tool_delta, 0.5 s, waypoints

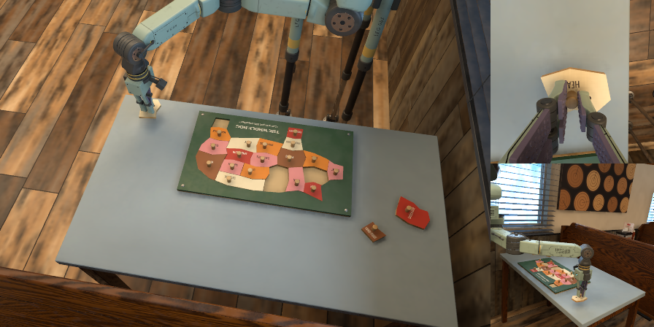R -315 995 819, -1 100 0, 31 0 95, 12. Base. Camera 1069, 0 86 51, 100 0 0

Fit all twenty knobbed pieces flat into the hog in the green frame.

R318483487500499554495 B500500500
